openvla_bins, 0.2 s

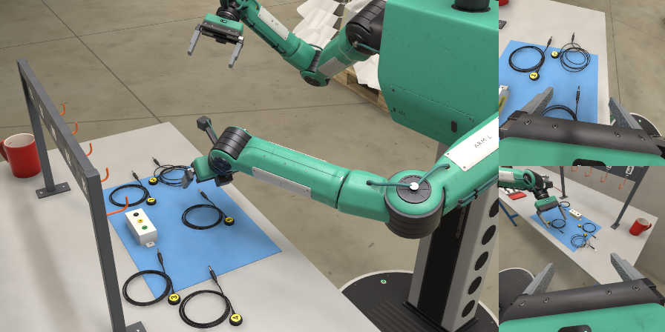R -107 -307 1526, -32 88 -35, -95 -31 8, 110. L -98 26 1306, -31 30 90, 89 -25 38, 110. Camera 1615, 0 -86 -51

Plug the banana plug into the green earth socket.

128 128 128 128 128 128 255 128 129 129 128 128 128 162
